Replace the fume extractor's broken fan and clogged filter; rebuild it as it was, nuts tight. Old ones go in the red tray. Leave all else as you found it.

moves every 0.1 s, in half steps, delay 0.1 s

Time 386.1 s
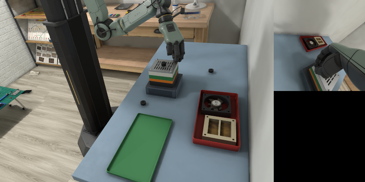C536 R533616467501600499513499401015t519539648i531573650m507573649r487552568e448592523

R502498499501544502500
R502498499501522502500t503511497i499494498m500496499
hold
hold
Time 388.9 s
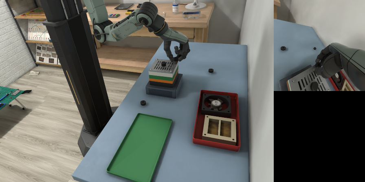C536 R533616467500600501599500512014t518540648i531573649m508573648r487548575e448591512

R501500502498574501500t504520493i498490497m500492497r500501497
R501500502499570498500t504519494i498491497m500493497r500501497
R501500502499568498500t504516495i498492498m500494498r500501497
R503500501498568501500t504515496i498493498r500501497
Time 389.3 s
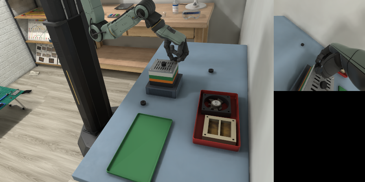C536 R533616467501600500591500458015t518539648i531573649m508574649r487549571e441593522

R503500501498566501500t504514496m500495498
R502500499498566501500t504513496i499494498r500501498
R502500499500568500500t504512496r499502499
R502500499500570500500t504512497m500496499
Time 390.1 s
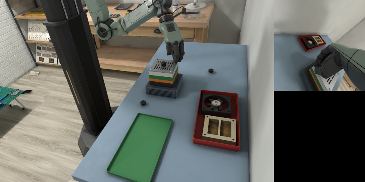C536 R533616467501600500508500400016t519538648i531573650m508574649r486552567e449592523

R502500499501518502500t500499500m500501500
R500500500501476502500i500501500m500501500
R498500501501446502500t501500500i500501500m500501500
R498500501500430500500t501498500i500503500m500503500
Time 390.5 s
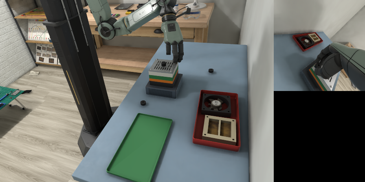C536 R534616467500600500506500400019t518536648i531574650m508575649r486552567e453591522

R500500500500426500500t500496500i500504500m500505500
R500500500499428498500t500496500
R497500499499430498500t500498500i500503500m500502500r500498504
R497500499500432500500r500499506
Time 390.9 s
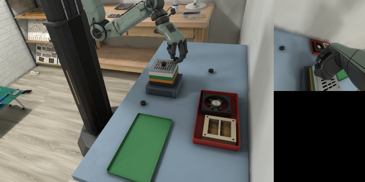C536 R534616467500600500557500418027t519532648i531578650m508580649r486552568e443593524

R497502499502434499500m500500501r500499506
R499500498502434499500r500499506
R499500498502434499500r500498505
R500500500502434499500r500498505
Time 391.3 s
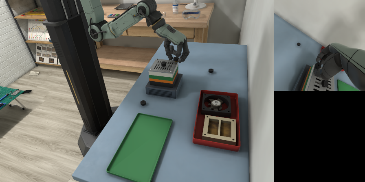C536 R533616467500600500590500457028t519532648i531580650m508580650r486550576e440593523

R500502500500430500500
R501500497500426500500t501501500i499499500m500498500
R499500498503422501500t501504500i499496500m500495500
R499500498503418501500m500495500
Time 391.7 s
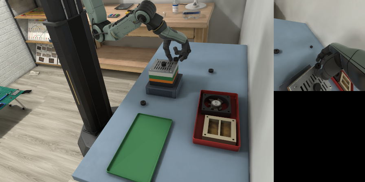C536 R533616467500600499599500510027t519533648i531579650m508579650r487548580e446592516

R501500497501424502500t500504500i500496500m500495500
R501500497501436502500t500500501i500496500
R500500500503476501500t501510498i500496499m500495498r500500499
R498500501503524501500t502525491i498489496m499489494r500500497
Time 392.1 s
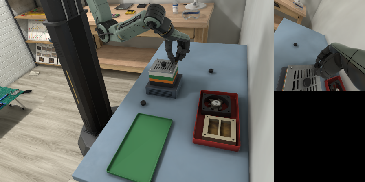C536 R534616466501600499582499557019t520536649i531575650m508573650r487548580e455588505

R497500502501560502500t504533486i498485494m499486493r500500496
R498500504501578502500t504526490i498487495m499489495r500500496
R499498505500582500500t504524491i498486495m500488495r500500496
R500498504498580501500t504523492i498486496m500489496r500500497
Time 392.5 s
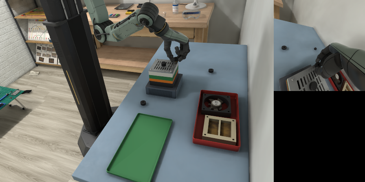C536 R533616466500600501599500515014t519540648i531575649m508572649r487548575e449591511

R500498504498576501500t504521493i498488496m500490496r500501497
R500498504499570498500t504519494i498489497m499491497r500501497
R500500504499568498500t504516495i498491498m499492497r500501497
R500500504498568501500t504514496i499492498m499493498r500501497
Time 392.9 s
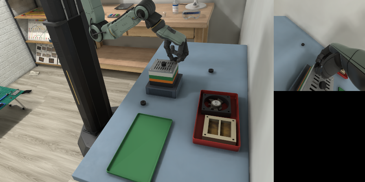C536 R533616466500600500592500461015t519539648i531574650m508572649r486549571e441593521

R502500503498568501500t503513497m500494498
R502500503500568500500t503511497i499493498m500495498r500501498
R502500503500568500500t503510497i499494498m500496498r500502499
R502500503498570501500t503509497i499495498
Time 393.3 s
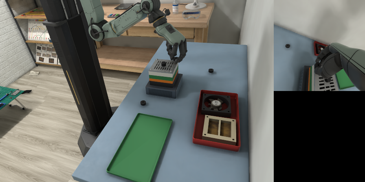C536 R533616467500600500561500420016t519538648i531574650m508572649r486550568e440593524

R504500502498572501500t503509498
R504500502500576500500t503510497i499494498
R504500502501570502500t501505499i499497499m500498499
R505498501501560502500t500501500i500500501m500500501
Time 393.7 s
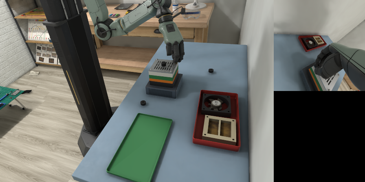C536 R533616467501600500510500401016t519538648i531574649m508572649r486552568e448592523

R505498501499528503500t500499500i500501500m500501500
R503500501498484501500i500501500
R501500502500450500500t502500500i500502500m500501500
R498500501500432500500t501499500i500502500m500501500
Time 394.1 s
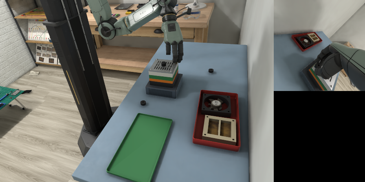C536 R534616467500600499504499400019t518536648i531576650m508573649r486552568e454591522

R500500500500426500500t500496500i500504500m500504500
R500500500502428499500t500497500i500503500m500504500
R500500500501430497500m500504500
R498500501499432498500r500499502
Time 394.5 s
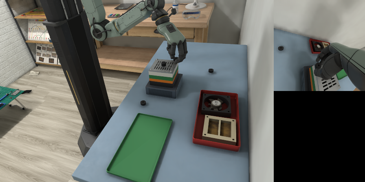C536 R534616467499600500555501417026t519533648i531580650m508577650r486552568e443593524

R497500499500434500500m500502500r500498506
R499500498502434499500r500499506
R499500498502434499500t501499500r500499507
R499500498500434500500r500499506
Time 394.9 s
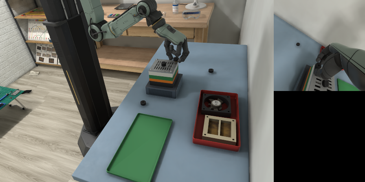C536 R533616467500600500589500455028t519533648i531580650m508580650r486550574e440593523

R499502498500430500500r500498505
R501500497502428499500
R499500498503424501500
R499500498501418502500
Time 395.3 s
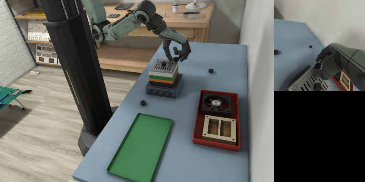C536 R533616467501600499600499507029t520532648i531580650m508580650r487548580e445592517

R499500498501422502500t500503500i500497500m500497500
R500500500503432501500t500504500i500495500m500495500
R500500500501452502500t500504500i500495500
R500500500501478502500t500503500i500496500m500496500
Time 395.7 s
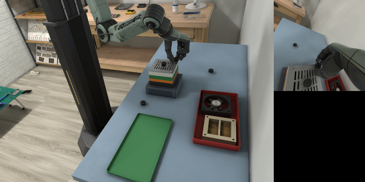C536 R534616467501600500581499558022t520535648i531576650m508576650r487548580e455588505

Rt500503500i500499500
Rt500506499i499496499m500497499
Rt502520493i498489496m500491496r500501497
R500500500501514502500t503529489i498485495m499487494r500500496
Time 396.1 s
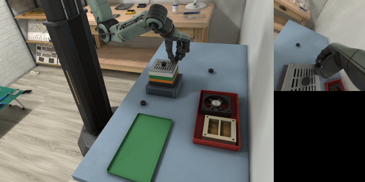C536 R533616467501600500578499562018t520537649i531574650m508574650r487548579e457587503

R498500501501538502500t503525491i498487495m499489495
R498500501500560500500t503522493i498487496m499490496r500500497
R499500503498574501500t502516495i498490497m500493497r500500497
R499500503498582501500t502518494i498489497m500492497r500500497
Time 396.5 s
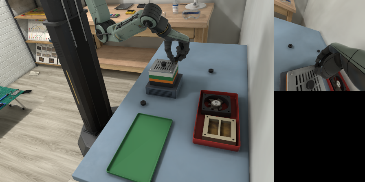C536 R533616467500600501594500533016t519538648i531574650m507572649r487548575e452589508

R499500503499580498500t503519494r500501497
R499500503499576498500t503518495r500501497
R501500502497572499500t503517495i499490497m500492497r500501497
R501500502498568501500t503516495m500493497r500501497
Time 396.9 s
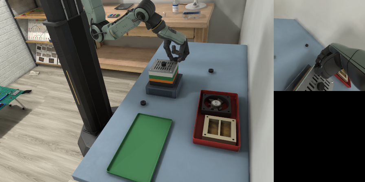C536 R533616467500600501597500474016t519538648i530574650m508573649r486549571e443593519

R501500502498566501500t502515495i499491497
R501500502498566501500t502514496i499492498m500494498r500502498
R501500502500566500500
R501500502500568500500t503514496
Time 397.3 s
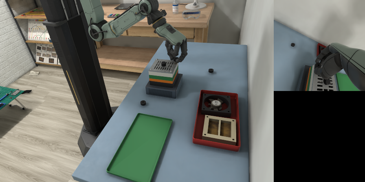C536 R533616467500600500572500431016t519537648i531573650m508573649r486551568e440593524

R501500502498570501500t503513497
R501500502498572501500i498493498m499495498
R503500501498574501500t502512497
R503502501499572503500t501507498i499496499m500497499
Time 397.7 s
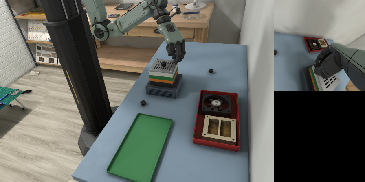C536 R533616467501600500527500404017t519537648i531573650m508573650r486552567e445593524

R503500501501562502500t500501500i501499500m501500500
R503500501501534502500t500499500i501500500m501501500
R501500502501492502500i500501500
R501500502501456502500t501500500i500502500m500501500
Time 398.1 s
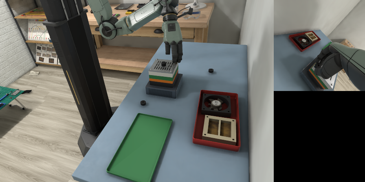C536 R534616467500600500493500400020t518535649i532574650m509574650r486552567e455591522

R498500501500434500500t501499500
R497500499500426500500t500496500i500504500m500504500
R499500498500426500500i499505500m500506500r500498505
R500500500499430498500t500498500r500499506
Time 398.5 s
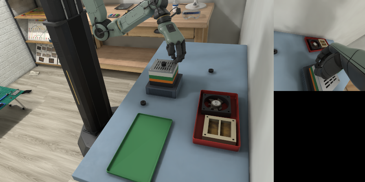C536 R533616467499600500541500409025t519533649i532578651m509577650r486552567e446593523

R500502500499432498500m500502500r500499506
R498500501502432499500i500500499r500499506
R497500499502434499500r500499506
R499500498501434497500r500499504
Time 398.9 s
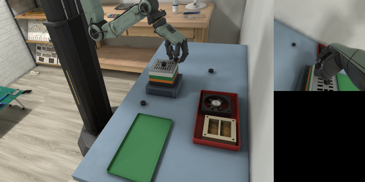C536 R533616467499600500581500442029t519532649i531580650m509581650r487549576e440593524

R501500497502434499500r500499502
R501500497500432500500
R499500498500428500500i500501500r500500501
R499500498503424501500t501504500i500497500m500496500
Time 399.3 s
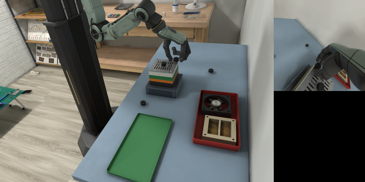C536 R533616467500600499599500490029t519532649i531580650m509581650r487548579e443593520

R501500497503420501500t500505500m500495500
R501500497503420501500t500505500i500496500m500495500
R500500500501430502500t500504500i500496500m500496500
R500498500501456502500t500499500i500496500
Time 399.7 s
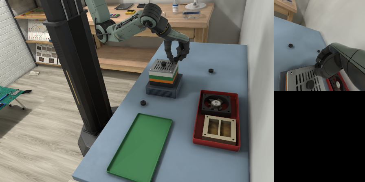C536 R533616466501600500588500547020t519536649i531576650m509576650r487549580e452590508

R500498500501504502500t501510497i499497499m499495498r500500499
R498500501501548502500t502523492i498492497m499490495r500500496
R499500503500574500500t502526491i498491497m499489495
R499498503500582500500t503525491i499490496m500489495r500500496
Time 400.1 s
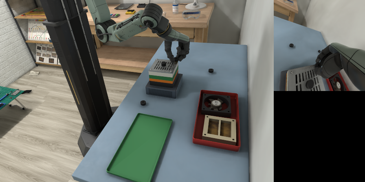C536 R533617466500600500593500536015t519539648i530574649m508573649r487549577e453589507

R501498502500580500500r500500497
R501500502499576498500t503522492i498490497r500500497
R501498502497574499500i498492498m499490496r500501497
R501498502497570499500t503521493m499491496r500501497
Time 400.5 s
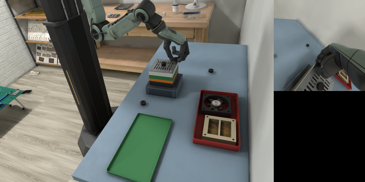C536 R533617467500600501597500478015t519540648i531574649m508573649r487549573e443592519

R503498501499566498500t503519493r500501497
R503498501500566500500t503517494i498493497m500492496r500501497
R503498501498568501500t503517495m500492497r500501497
R503498501498568501500i499493498m500493497r500501498
